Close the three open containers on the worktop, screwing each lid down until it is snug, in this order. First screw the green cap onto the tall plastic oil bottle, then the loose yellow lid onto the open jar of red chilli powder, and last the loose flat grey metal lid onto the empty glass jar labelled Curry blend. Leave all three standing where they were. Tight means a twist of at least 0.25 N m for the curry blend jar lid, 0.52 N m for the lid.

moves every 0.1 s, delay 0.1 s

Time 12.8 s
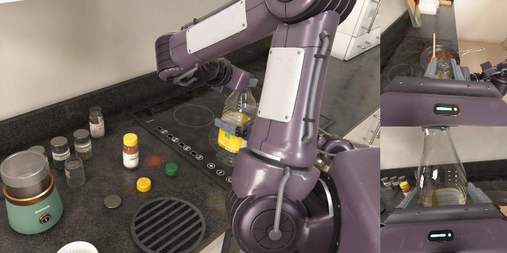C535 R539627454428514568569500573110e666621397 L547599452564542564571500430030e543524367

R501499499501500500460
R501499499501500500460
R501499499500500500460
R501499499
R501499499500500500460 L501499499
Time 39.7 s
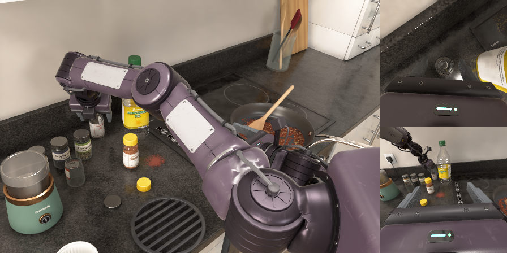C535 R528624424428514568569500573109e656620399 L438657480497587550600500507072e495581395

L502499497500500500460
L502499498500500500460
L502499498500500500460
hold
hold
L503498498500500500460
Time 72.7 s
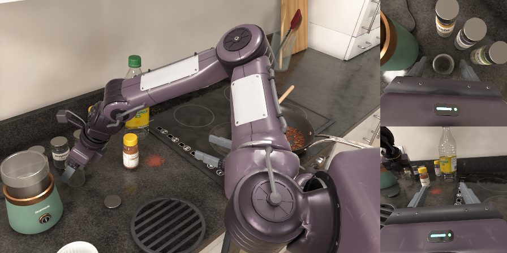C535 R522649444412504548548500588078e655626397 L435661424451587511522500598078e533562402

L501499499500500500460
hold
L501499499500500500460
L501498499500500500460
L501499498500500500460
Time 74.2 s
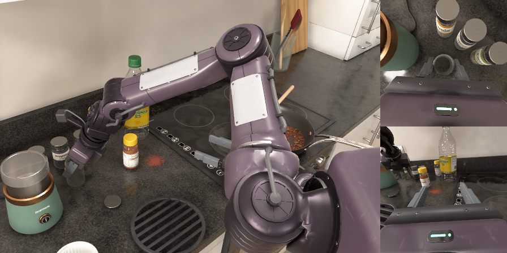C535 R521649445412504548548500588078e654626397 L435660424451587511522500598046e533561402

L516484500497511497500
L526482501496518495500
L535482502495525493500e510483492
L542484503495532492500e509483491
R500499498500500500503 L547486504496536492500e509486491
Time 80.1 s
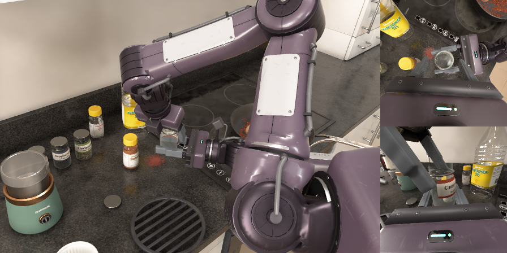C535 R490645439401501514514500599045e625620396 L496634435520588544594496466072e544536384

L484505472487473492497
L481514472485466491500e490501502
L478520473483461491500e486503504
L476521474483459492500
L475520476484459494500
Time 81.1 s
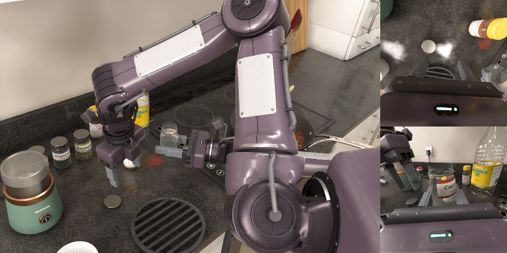C535 R490645439401501514514500599045e625620396 L472652410505599510547489588069e531540389

L486511488493475502500
L491506492496484502500
L496503495498491501500
hold
hold
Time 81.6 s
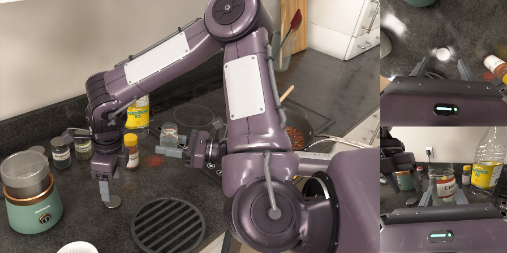C535 R490645439401501514514500599045e625620396 L465658405501600500506500600069e526543390

hold
L501503499
L501509499
L501516499
L502521498
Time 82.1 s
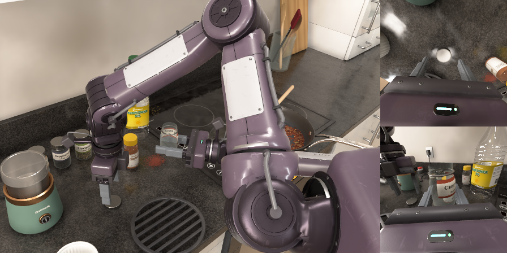C535 R490645439401501514514500599045e625620396 L465662405500600500507500600069e524545392

L502522498
L502518499
L501512499500500501500
L501506498
hold
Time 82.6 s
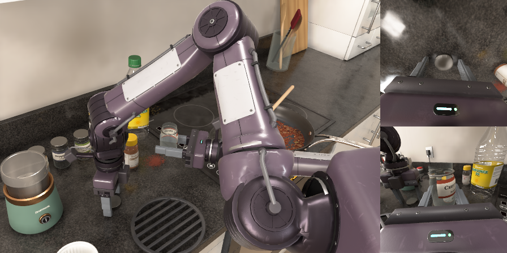C535 R490645439401501514514500599045e625620396 L465671405500600500507500600069e522550395

L501500499
L501499499500500500460
L501499499500500500460
L501499499500500500460
hold
L501499499500500500460
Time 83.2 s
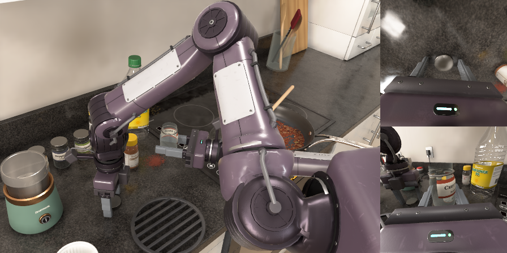C535 R490645439401501514514500599045e625620396 L465671405500600500507500600058e522550395

L501499499500500500460
L501499499500500500490
L501499498501500500490
L501499498501500500490
hold
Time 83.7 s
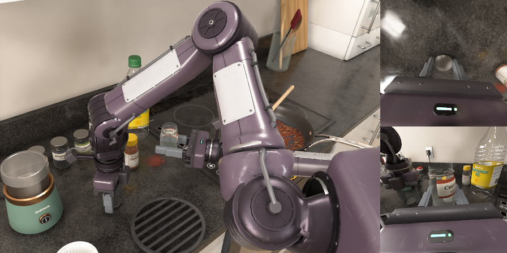C535 R490645439401501514514500599045e625620396 L465671405500600500507500600043e521550395

hold
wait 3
L502494500500499500500
L504489501500498500500
L508481505501494500500
L512473509501490500500
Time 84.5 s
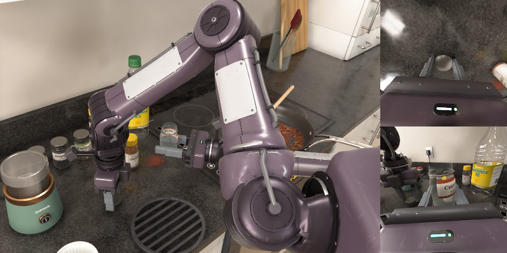C535 R490645439401501514514500599045e625620396 L466667406500600501502499600042e524547393

L518465514502485500500
L523460518503480499500
L527457522503477498500
L528457524503475498500
L528458526503474498500
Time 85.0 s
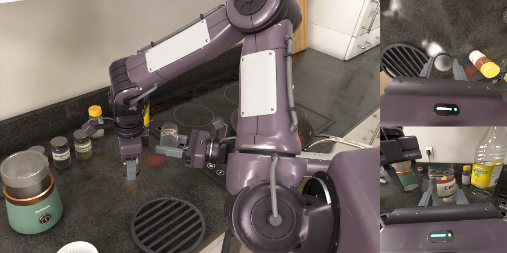C535 R491645439401501514514500599045e625620396 L478646417500600506464494593042e536533381

L528459526503474497500e517486481
L529461527503474497500e520493489
L529465527503475497500e515494490
L526473525503478497500e507495492
L521482520502482497500e505500499
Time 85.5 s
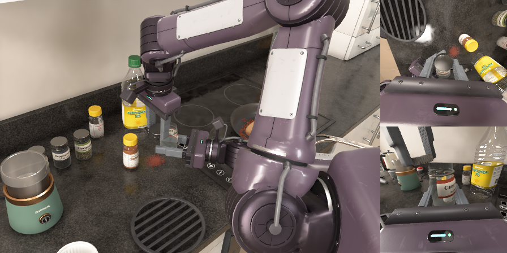C535 R491645439401501514514500599045e625620396 L493626432501599512426493566042e546527372

L515492514502487497500e503503504
L510500508501492498500e500503504
L505504503
L502505500501499500500
hold
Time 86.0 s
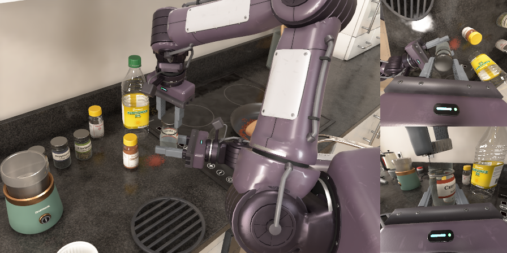C535 R490645439401501514514500599045e625620396 L498626437502599514417494555042e547528373

hold
hold
L501503498
L501508498
L501508498
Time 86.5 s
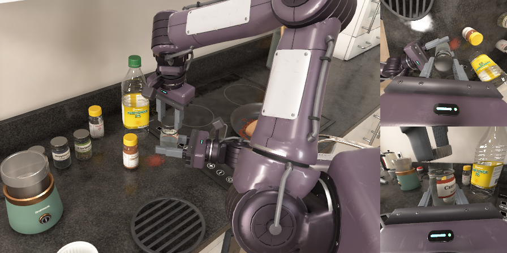C535 R491645439401501514514500599045e625620396 L498628436502599514417494555042e547529374

L501505499
L502502501499500500500
L502501503497500501500
L502501502492500501500
L501501500488500502500
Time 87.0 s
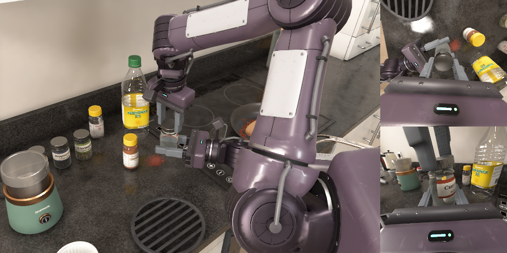C535 R491645439401501514514500599045e625620396 L498630437501600508417497555042e546530377

L500502499492500501500
L501503498
L501502497500500500500
hold
hold
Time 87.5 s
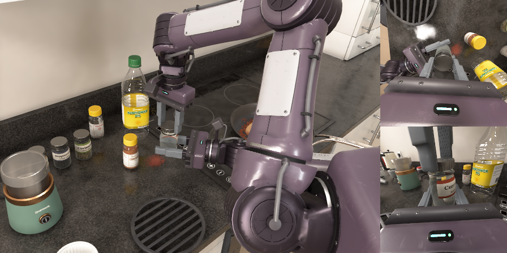C535 R490645438401502514514501599045e625620396 L498631437500600501417500556042e545532379

hold
L501502499499522500500
L501502498499544500500
L502501498500551501500
L502501498500552501500
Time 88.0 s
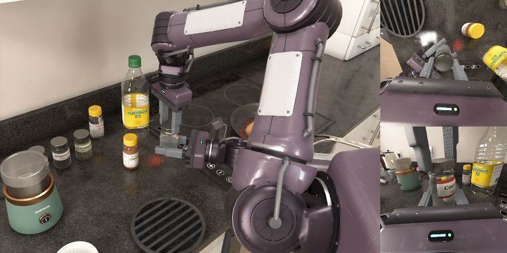C535 R490645439401501514514500599045e625621396 L498631438500600500455500589042e548534382

L502502498500552500500
L501502498500552500500
L501502498500552501500
L501501498500552501500
L502501498500552500500
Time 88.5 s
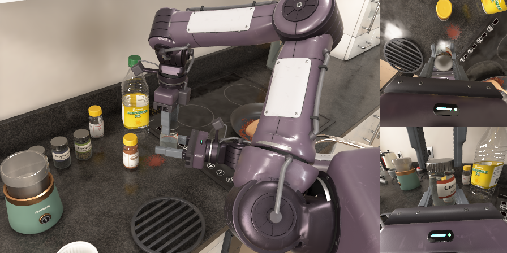C535 R490645438401501514514500599045e625621396 L498631437500600500549500587042e553541387

L502501498500552500500e503511509
L501502498500552500500e500506505
L501501498500552500500e499504503
L501501498501552500500e497501501
L501501498501553500500
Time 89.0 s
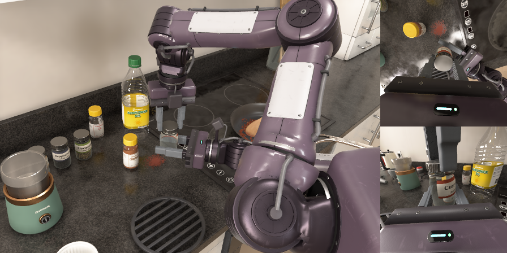C535 R490645439401502514514499599045e625620396 L498631437500600500600500508043e554543388

L501501498500552500500e497501502
L501501498500552500500
L501500498500552500500e496500502
L501501498500552500500
L501500498500552500500e496501502
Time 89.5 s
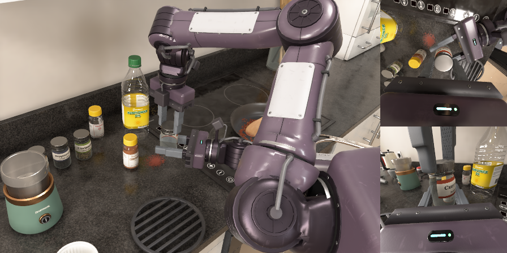C535 R490645439401501514514500599045e625620396 L498631438500600500570500428042e555543388

L501501498500552500500e495499501
L501500498500552500500e495499501
L501500498500552500500e497502503
L501500498500551500500e496502502
L501500498500549500500
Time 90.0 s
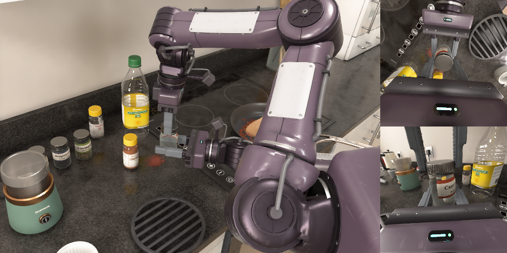C535 R490645439401502514514500599045e625620396 L498631437499600500479500402042e555543388

L501500498500540500500e495501502
L502500498500528500500
L501499498500516500500
hold
hold
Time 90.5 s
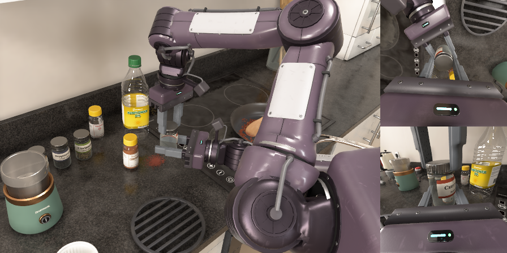C535 R490645439401501516516500599045e626621396 L498631437500600500434500425043e555543388

L502500498500503500535
hold
hold
hold
hold
hold
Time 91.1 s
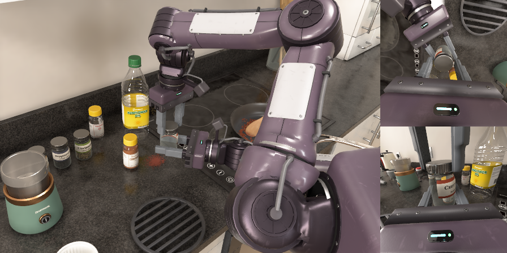C535 R491645439401501514514500599045e625620396 L498632437500600500432500426065e555544388

hold
hold
L501499499500499500500
L501499499500495500500
L501499499500490500500e493496499
L501499499500481500500
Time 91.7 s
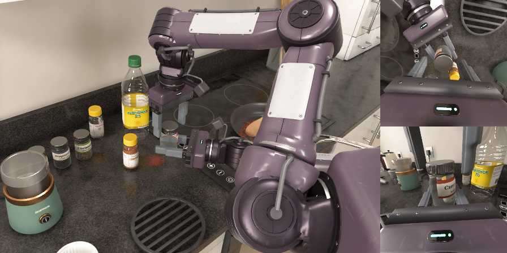C535 R490645439401501514514500599045e625620396 L498632437500600500436500423078e554543388

L501499498500472500500
L501498498500463500500
L501499499500456500500
L501499499501453500500e489490494
L502500499502453499500
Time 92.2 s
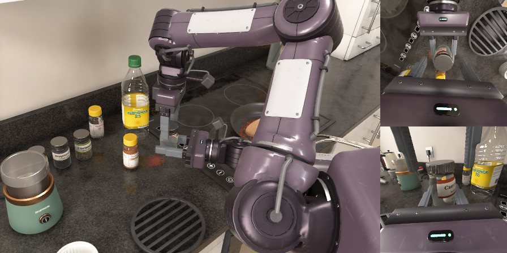C535 R490645439401501514514500599045e625620396 L498632437500600500487500401078e552540386

L502501499504457497500
L502503500507461495500
L502506501511466492500e485489492
L502507501514470489500
L502508501515474487500
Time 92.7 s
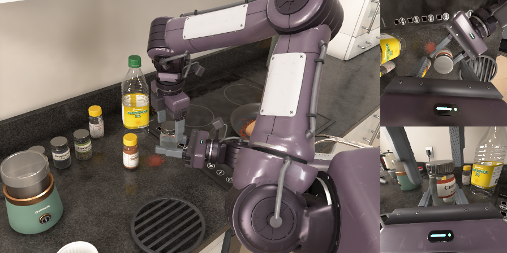C535 R491645439401501514514500599045e625620396 L498634438505599512561506421078e547534381

L501508501515477487500e484499501
L501507501514481487500e485502503
L502506501511485489500
L502503500508490492500
L502501499505494494460
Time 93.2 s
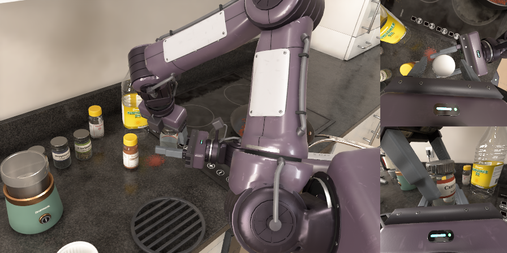C535 R490645439401501514514500599045e625620396 L499639439518589542590502456078e537531379

L501500499502497497460
L501499499500499499460
L502499499500500500460
L502499499500501501460
L501499499500501501460
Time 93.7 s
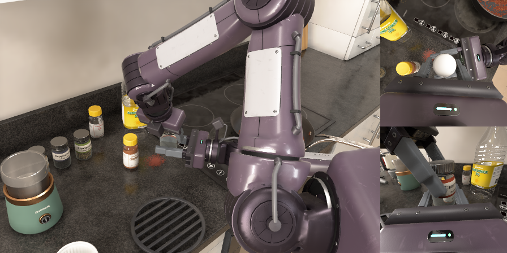C535 R490645439401501514514500599045e625620396 L499639439520587546592499460046e535531379

L501499498500500500490
L501499498500500500490
L501499499500500500490
hold
hold
hold
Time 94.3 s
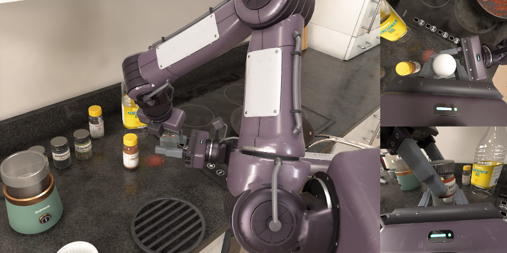C535 R490645439401501514514500599045e625620396 L499639439520587546592500460046e536531379

hold
R501498498500500500535
hold
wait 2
R502499499
hold
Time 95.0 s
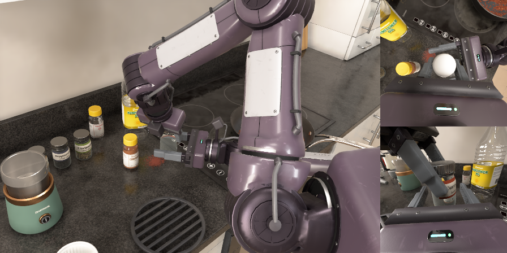C535 R490645438401501514514500599080e625620396 L499639439520587545592500460046e536531379

R506499498
R514499497
R527499497
R540499495
R541498494 L499499497500499501500
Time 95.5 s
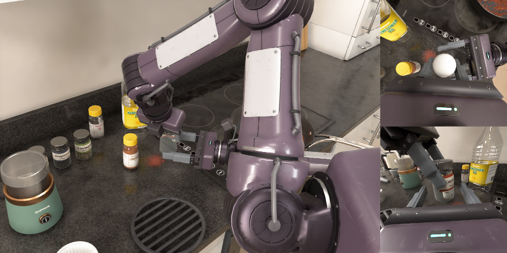C535 R501645437401502514514500599080e638620399 L499639439521587545592499460046e536531379

R531498494 L495500495498495500500
R518499496 L487502491496489499500
L477505487494483499500
R501499498 L468508483492476500500
L462509481491470500500e497502503
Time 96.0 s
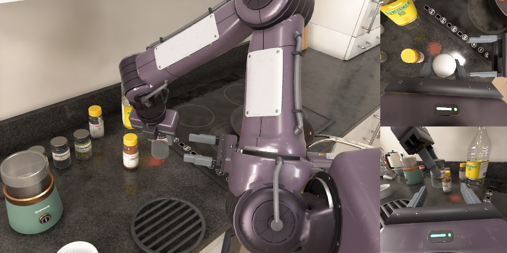C535 R510645436401502514514500599080e647620400 L489642434510591541599496485046e535531379

L459509481492466501500e495503504
L457508483493464502500e495506507
L456509486495463503500e494509510
L456510489497463504500e492511512
L455510491499463505500
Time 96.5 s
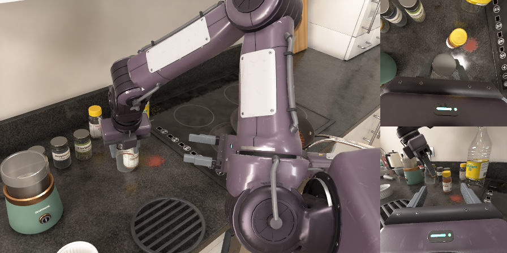C535 R510644436401502514514500599080e647620400 L464648427483594528586501551046e531534383

L455509493502463506500
L456509494504464507500
L458510495505466508500
L464511496505471508500
L472513497505477507500e491522516
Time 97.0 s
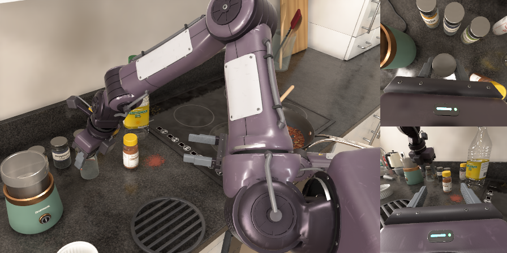C535 R510644436401502514514500599080e647620400 L441654424458590514537503593046e525543390

L481513498504485505500e495522516
L490512498503492503500e496518512
L496509499502496502500
L500506499
hold
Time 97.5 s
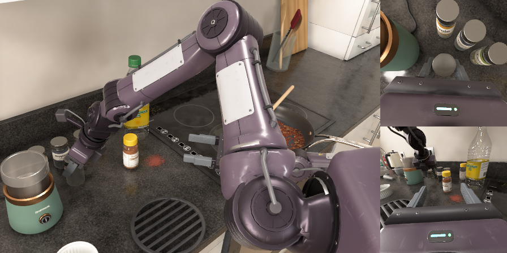C535 R510645436401502514514500599080e647620400 L434660424451586511521500598046e523550395

hold
L501499500
hold
hold
L501499499500500500532
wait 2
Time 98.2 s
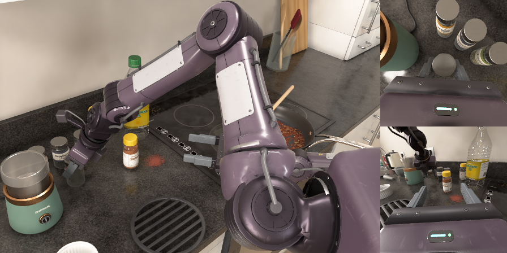C535 R510644436401501514514500599080e647620400 L435661424451586511521500598046e523550395

hold
hold
hold
hold
hold
L503497498
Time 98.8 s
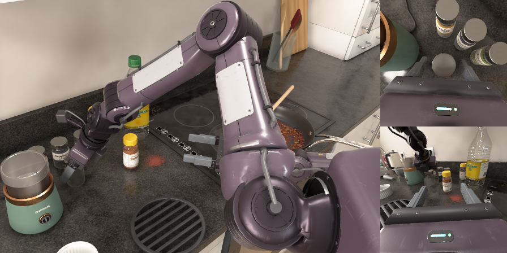C535 R510644436401501514514500599080e647620400 L435661424451586511521500598078e523550395

L505493498
L508485498
L513476496
L519469494
L522462494
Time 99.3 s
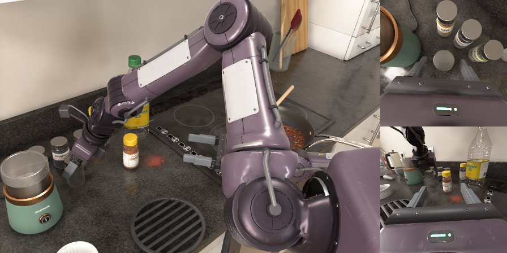C535 R510645436401501514514500599080e647620400 L439653423451586511521500598078e530544391

L522462495
L519466495e520482483
L514474496
L510483497
L506491498
